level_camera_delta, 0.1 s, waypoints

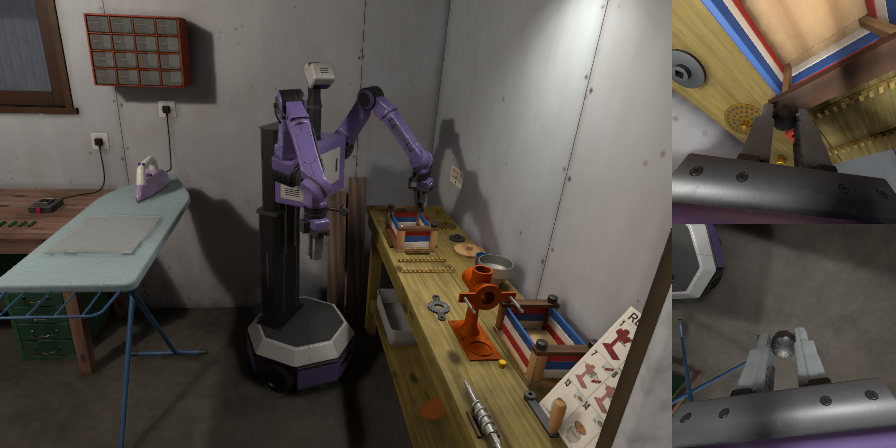R -43 595 1221, 0 100 0, 49 0 -87, 25. L 392 631 1826, 13 98 17, -78 0 62, 25. Base. Camera 760, 1 38 93, 100 -4 0

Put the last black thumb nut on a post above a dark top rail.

R531500521500486500475 L500501500500499500509 B500500500
